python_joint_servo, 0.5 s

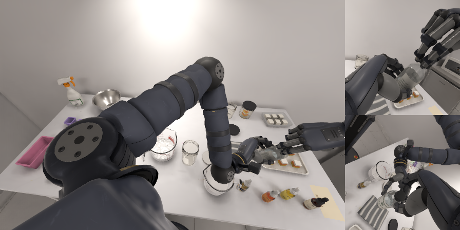R joints 86 17 -84 63 -51 85 72, 546 9 1172, 10 31 -95, -84 54 9, 38, tips 15 20 124, 23 73 125, 6 73 125, -10 40 66, -21 39 59. L joints 94 12 -147 114 -11 -96 -157, 550 42 1098, 69 -61 -38, -72 -60 -34, 43, tips 16 -17 125, 21 -75 125, 3 -74 126, -13 -71 122, -28 -70 109. Torso joints 864. Camera 101 63 1577, 43 54 -72, 79 -62 0
right.servo_j([1.497, 0.299, -1.471, 1.103, -0.889, 1.485, 1.257])
right.gripper.move(0.038)
right.move_thumb(0.015, 0.020, 0.124)
right.move_index(0.023, 0.073, 0.125)
right.move_middle(0.006, 0.073, 0.125)
right.move_ring(-0.010, 0.040, 0.066)
right.move_little(-0.021, 0.039, 0.059)
left.servo_j([1.643, 0.211, -2.564, 1.998, -0.186, -1.668, -2.743])
left.gripper.move(0.043)
left.move_thumb(0.016, -0.017, 0.125)
left.move_index(0.021, -0.075, 0.125)
left.move_middle(0.003, -0.074, 0.126)
left.move_ring(-0.013, -0.071, 0.122)
left.move_little(-0.028, -0.070, 0.109)
torso.move(0.864)

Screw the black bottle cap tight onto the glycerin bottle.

right.servo_j([1.491, 0.297, -1.473, 1.099, -0.891, 1.481, 1.251])
right.gripper.move(0.021)
right.move_thumb(0.015, 0.028, 0.124)
right.move_index(0.023, 0.064, 0.125)
right.move_middle(0.006, 0.063, 0.125)
right.move_little(-0.022, 0.040, 0.059)
left.servo_j([1.643, 0.211, -2.563, 1.999, -0.186, -1.669, -2.744])
left.gripper.move(0.028)
left.move_thumb(0.018, -0.040, 0.120)
left.move_index(0.021, -0.063, 0.123)
left.move_middle(0.004, -0.069, 0.124)
left.move_ring(-0.012, -0.069, 0.121)
left.move_little(-0.028, -0.071, 0.109)
